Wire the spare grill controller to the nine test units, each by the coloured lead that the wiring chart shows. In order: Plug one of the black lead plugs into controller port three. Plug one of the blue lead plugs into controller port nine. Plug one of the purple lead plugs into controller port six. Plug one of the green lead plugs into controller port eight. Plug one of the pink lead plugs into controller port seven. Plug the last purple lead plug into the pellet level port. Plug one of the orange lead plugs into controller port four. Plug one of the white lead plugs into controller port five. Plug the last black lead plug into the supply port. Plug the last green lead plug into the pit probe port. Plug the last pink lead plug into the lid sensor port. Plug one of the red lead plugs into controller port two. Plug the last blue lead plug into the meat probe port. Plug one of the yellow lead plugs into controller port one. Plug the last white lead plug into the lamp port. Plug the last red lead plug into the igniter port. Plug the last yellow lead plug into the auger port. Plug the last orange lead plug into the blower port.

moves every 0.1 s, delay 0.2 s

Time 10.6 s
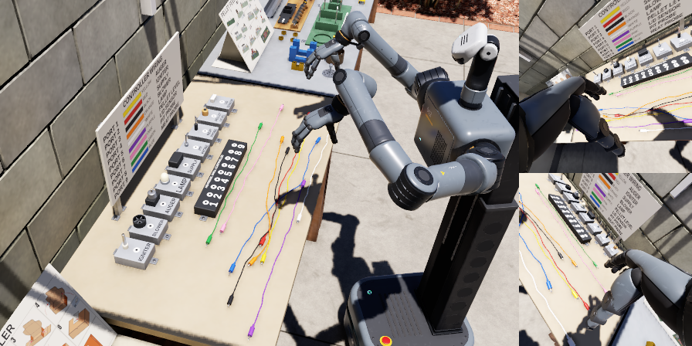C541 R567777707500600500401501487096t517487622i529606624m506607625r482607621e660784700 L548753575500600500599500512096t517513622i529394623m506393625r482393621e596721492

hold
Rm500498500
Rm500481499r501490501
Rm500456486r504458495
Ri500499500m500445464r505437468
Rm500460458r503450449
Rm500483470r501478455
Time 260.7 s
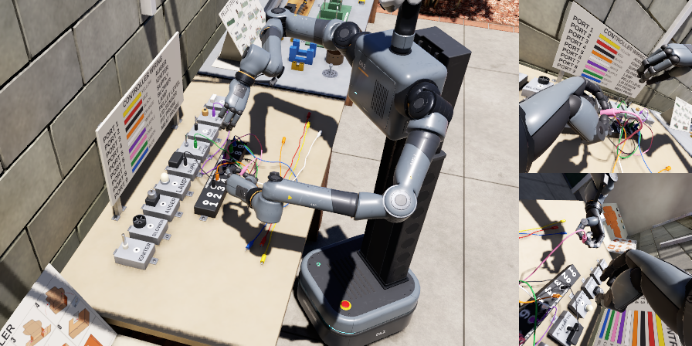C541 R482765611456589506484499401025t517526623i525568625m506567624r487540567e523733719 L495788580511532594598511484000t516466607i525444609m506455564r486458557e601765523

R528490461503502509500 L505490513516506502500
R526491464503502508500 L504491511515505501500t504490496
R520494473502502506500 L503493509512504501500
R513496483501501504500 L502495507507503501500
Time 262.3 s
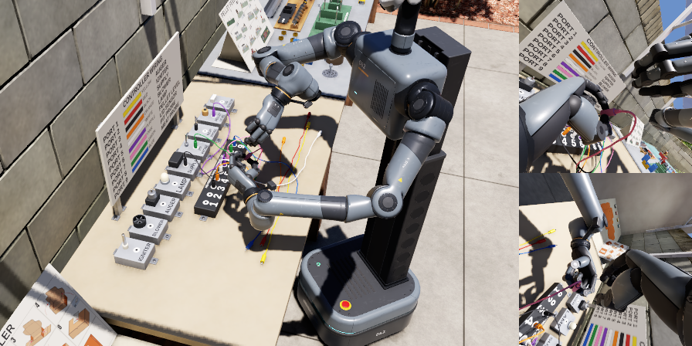C541 R501759585439578513480501402025t517526623i525568625m506567624r487540567e515753683 L498780589524496597595523477000t516466607i525444609m506455564r486458557e596774534

R500501501e526536478
R499501501500501500500e524529480
Re514515488
hold
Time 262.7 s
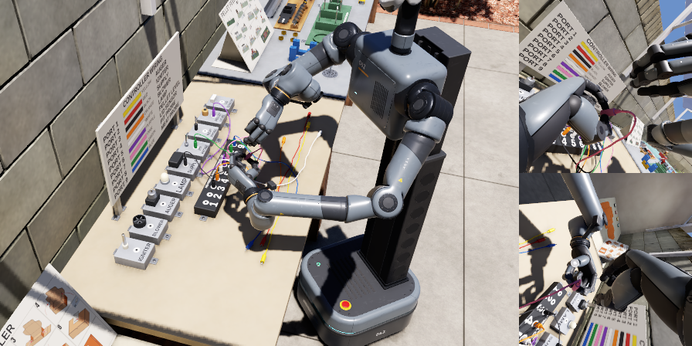C541 R501759585439578513480501402025t517526623i525568625m506567624r487540567e526770674 L498780589524496597595523477000t516466607i525444609m506455564r486458557e596775534

hold
hold
hold
R501506500
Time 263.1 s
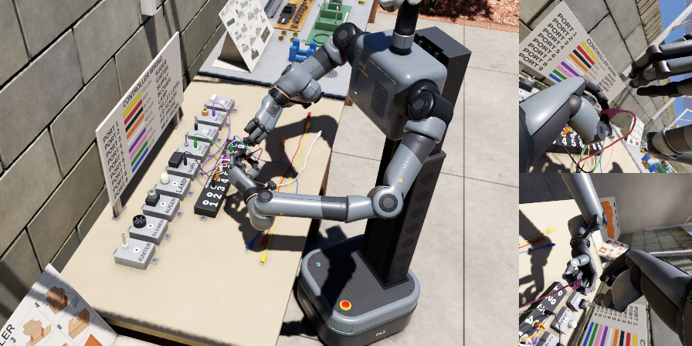C541 R500759585439578514479501402025t517526623i525568625m506567624r487540567e529774671 L498780589524496597595523477000t516466607i525444609m506455564r486458557e596774534

R500513499 L500500500
R499520499500500501500
R499524500
R500525500
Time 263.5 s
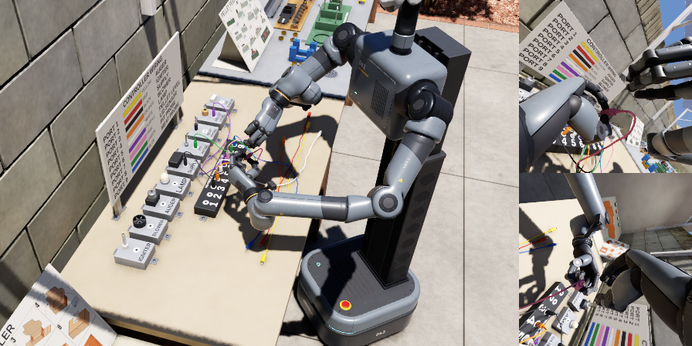C541 R500761585439578514479501402025t517526623i525568625m506567624r487540567e530775673 L498780589524496597595523477000t516466607i525444609m506455564r486458557e596774534

R501521499
R502517499
R502513499 Lt505490496i499511493
R501509500
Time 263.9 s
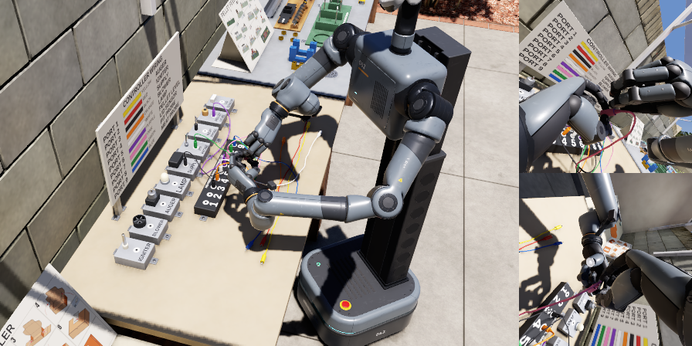C541 R500771584438577514479501402025t517526623i525568625m506567624r487540567e533779677 L498780589524496597595523477000t516466607i525444609m506455564r486458557e596774534

R501506500500501500500
hold
hold
hold
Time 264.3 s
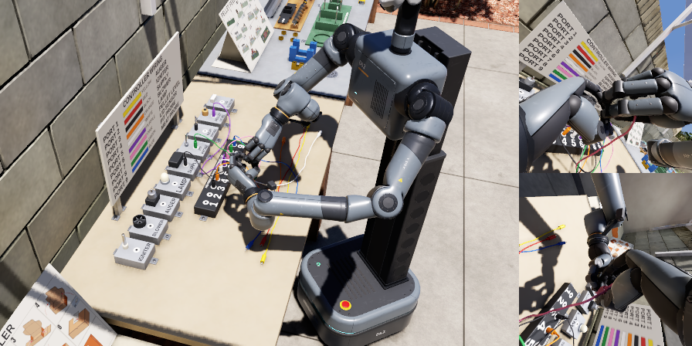C541 R501776584438577514479501402025t517526623i525568625m506567624r487540567e535780679 L498780589524496597595523477000t517466607i525444609m506455564r486458557e596774534

Rt500505500i499494500m500495500
hold
Ri499494500m500495500
Rt500504500i499494500m500495500
Rt500504500i499494500m500495500
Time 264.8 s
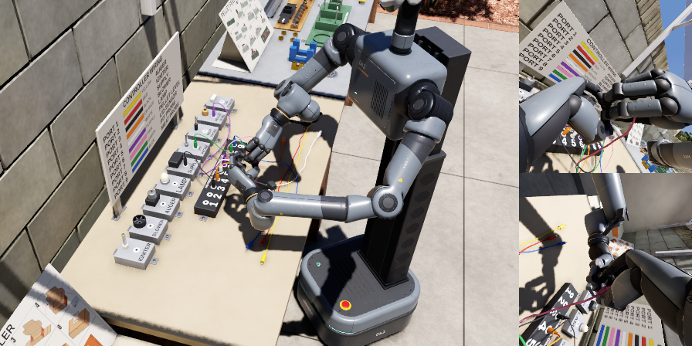C541 R501776584438577514479501402018t517529623i525563625m506564625r487540567e535780679 L498780589524496597595523477000t518466607i525444609m506455564r486458557e596774534

Rt500504500i499493499m500495500
Rt500499500i499492499m500495500
Rt500499500i499492499m500495500
Ri499492499m500500499
